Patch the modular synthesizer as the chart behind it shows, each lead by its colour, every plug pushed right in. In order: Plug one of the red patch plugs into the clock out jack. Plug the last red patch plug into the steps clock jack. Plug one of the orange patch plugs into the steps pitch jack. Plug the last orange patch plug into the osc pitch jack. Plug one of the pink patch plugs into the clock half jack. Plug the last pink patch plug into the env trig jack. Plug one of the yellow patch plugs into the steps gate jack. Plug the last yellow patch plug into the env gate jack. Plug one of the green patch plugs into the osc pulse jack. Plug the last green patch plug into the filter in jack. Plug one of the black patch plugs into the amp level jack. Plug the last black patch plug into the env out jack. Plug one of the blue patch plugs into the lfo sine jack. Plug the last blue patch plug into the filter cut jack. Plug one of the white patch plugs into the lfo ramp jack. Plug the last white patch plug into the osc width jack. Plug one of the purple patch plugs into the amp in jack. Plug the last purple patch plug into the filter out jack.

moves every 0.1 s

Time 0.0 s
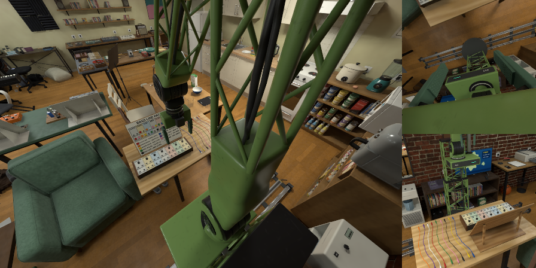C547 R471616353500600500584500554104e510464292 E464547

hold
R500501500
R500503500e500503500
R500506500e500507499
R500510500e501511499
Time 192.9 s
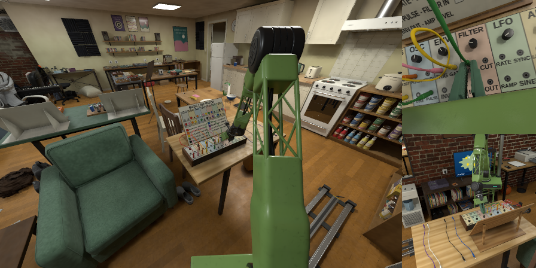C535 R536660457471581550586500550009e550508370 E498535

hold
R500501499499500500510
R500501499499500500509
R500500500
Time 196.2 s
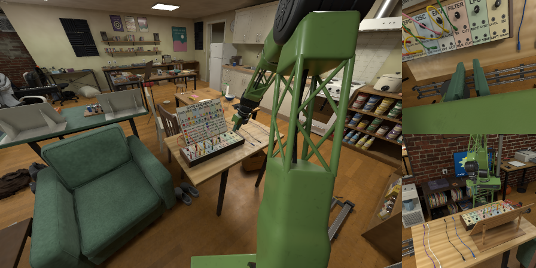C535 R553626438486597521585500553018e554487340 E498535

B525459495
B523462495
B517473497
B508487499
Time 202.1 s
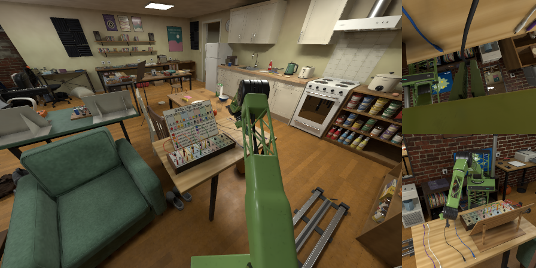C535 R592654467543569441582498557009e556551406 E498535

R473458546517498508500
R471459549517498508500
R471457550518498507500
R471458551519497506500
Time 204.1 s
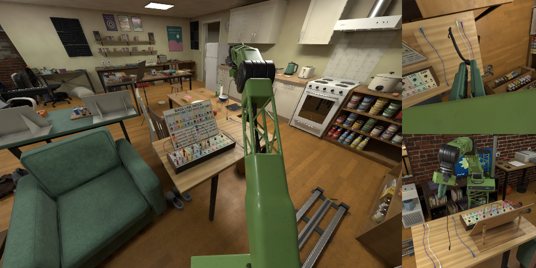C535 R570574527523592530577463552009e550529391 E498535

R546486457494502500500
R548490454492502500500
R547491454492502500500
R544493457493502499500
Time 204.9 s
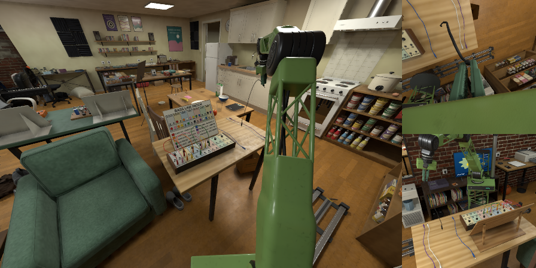C535 R608566490525596512580473553009e567509369 E498535

R524498477495502499500
R520499481496501500500
R517499484
R513499487498501500500
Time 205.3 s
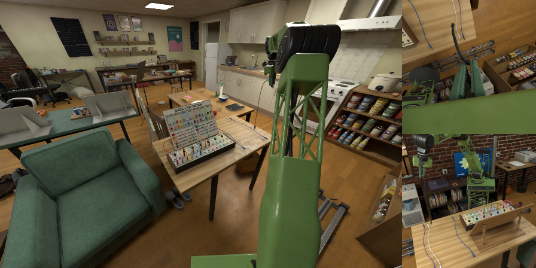C535 R617565481526596506581475553009e571507365 E498535

R508500492
R505501496
R503500497
hold
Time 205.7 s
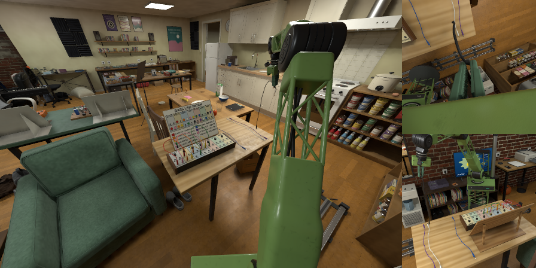C535 R620565478526597505581476553009e572506364 E498535

hold
hold
hold
R498500502 B499501499
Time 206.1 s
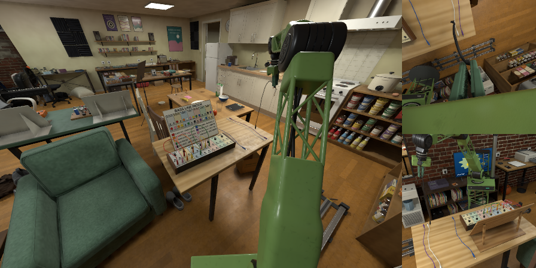C535 R620565478526597505581476553009e572506364 E498535

R495500506500499500500 B497504496
R491500509500498500500 B496507492
R489499512500497500500 B495509488
R487499514500497500500 B493510486
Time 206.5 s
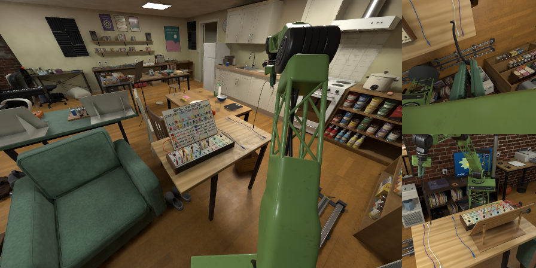C535 R617565481526597505580476555009e571508366 E498535

R486500514500497500500 B493511485
R485500514500497500500 B493511485
R487501514500498500500 B493509487
R491500510500498500500 B495507489
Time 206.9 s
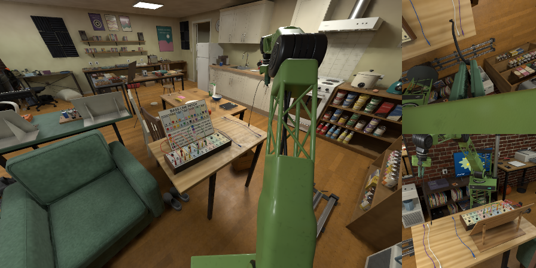C535 R611565488525597506578476558009e568512372 E498535

R492500507 B497505492
R497500504
hold
R500501500
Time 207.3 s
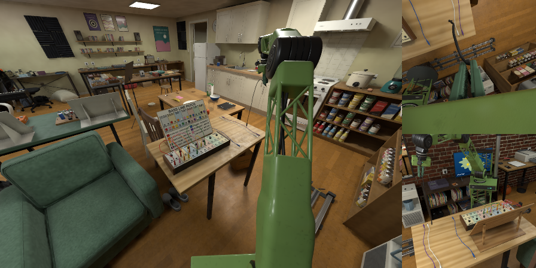C535 R609565490525597506577476559009e568513373 E498535

hold
hold
hold
hold
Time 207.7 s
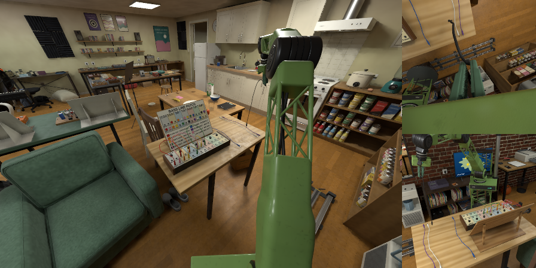C535 R609565490525597506577476559009e568513373 E498535

hold
hold
hold
R499506499
R498514498
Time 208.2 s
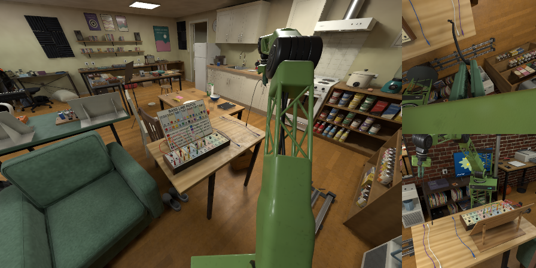C535 R609565489525597506577476559009e568513373 E498535

R495526497
R491537495501500501500
R484543491502500503500
R477543488503499505500
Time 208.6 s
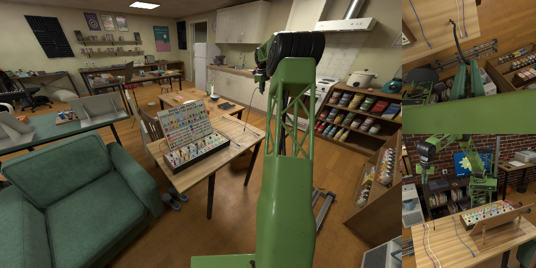C535 R606579488524597507577476559009e566510370 E498535

R469542485505499507500
R462541484506499509500
R458537481507499511500
R455537481507499512500
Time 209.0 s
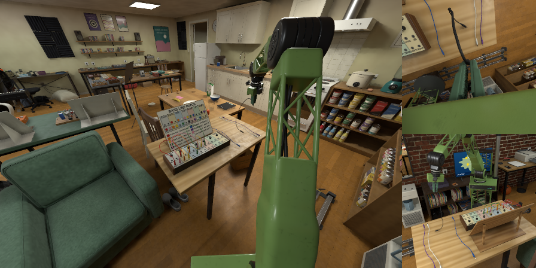C535 R592597481514598515579480559009e561502362 E498535

R454535481508499512500
R452535483508499512500
R451534483508499513500
R451534485508498513500
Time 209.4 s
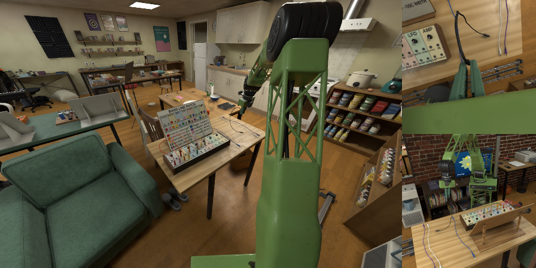C535 R568615473495596528581488557009e557497355 E498535

R455531487508498512500
R459528490507499511500
R463526492507499510500
R468524493506499509500
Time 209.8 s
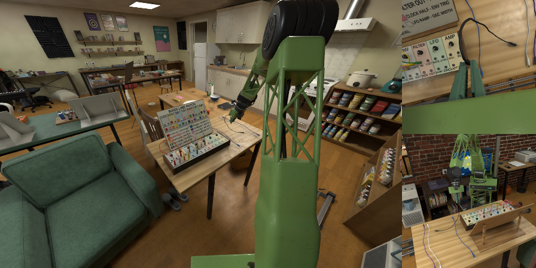C535 R550628468479590538581494558009e553497355 E498535

R471524494505499508500
R472524496504499507500
R473525497504499506500
R476527497504499505500
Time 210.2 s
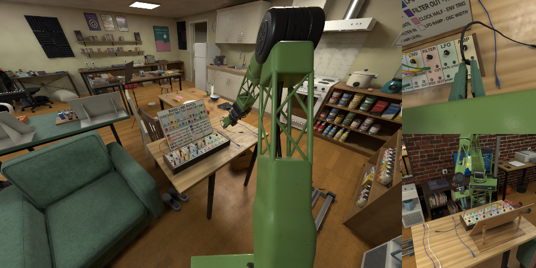C535 R539637466471585543581498558009e550500360 E498535

R479531498503499504500
R484531500502500503500
R491526501
R496518501
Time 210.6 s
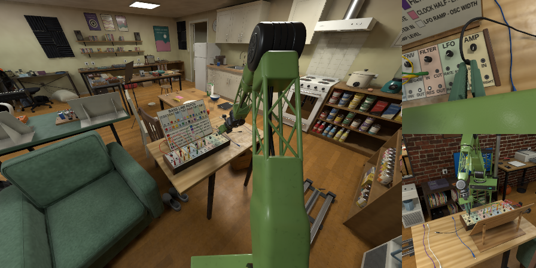C535 R531651465467582547581500558009e548506368 E498535

R499511501
R500506501
R500501500
hold
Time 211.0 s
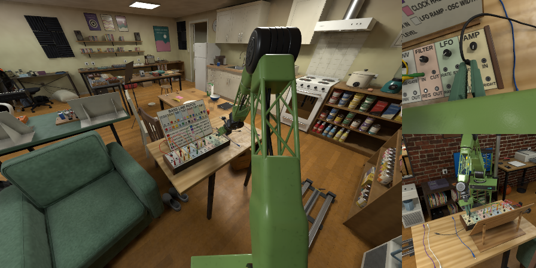C535 R531655466467582547581500558009e548508370 E498535

hold
hold
hold
hold
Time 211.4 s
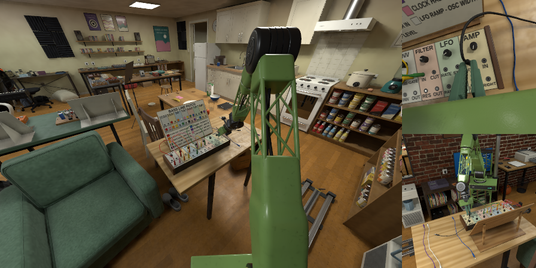C535 R531655466467582547581500558009e548508370 E498535

R501500501
hold
hold
hold
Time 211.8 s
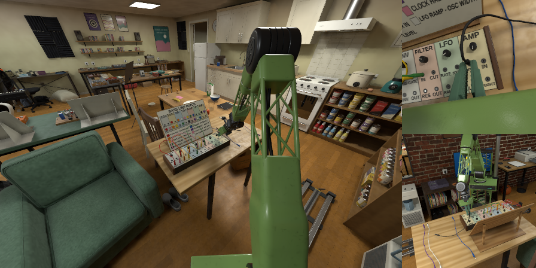C535 R531655466467582547581500558009e548508370 E498535

hold
hold
hold
hold
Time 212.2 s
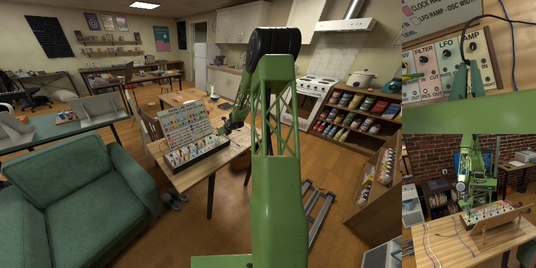C535 R531655466467582547581500558009e548508370 E498535

R499501499
R499503499
R499505499
R500505500
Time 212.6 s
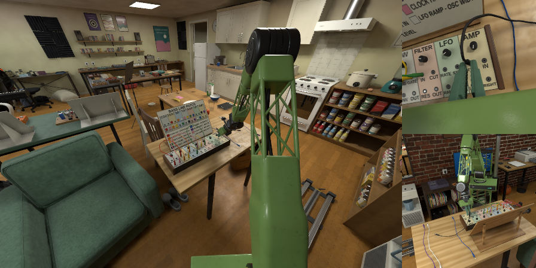C535 R531656466467582547581500558009e548509371 E498535

R500505500
R500506500
R500506500
R500506500
